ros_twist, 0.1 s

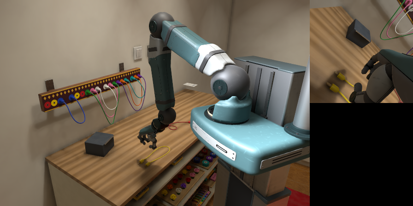R 194 -362 899, -7 -6 -100, 43 -90 2, 15, tips 17 25 106, 17 68 107, 6 44 74. Base. Camera 535 530 1506, -36 -86 -37, -92 39 0

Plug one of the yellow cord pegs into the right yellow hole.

twist: {linear: {x: -0.011, y: 0.016, z: -0.185}, angular: {x: 0.00, y: 0.00, z: 0.00}}
gripper: {position: 0.015}
thumb: {thumb_x: 0.000, thumb_y: 0.000, thumb_z: 0.000}
index: {index_x: 0.000, index_y: 0.000, index_z: 0.000}
middle: {middle_x: 0.000, middle_y: 0.000, middle_z: 0.000}
cmd_vel: {linear: {x: 0.000, y: 0.000}, angular: {z: 0.00}}
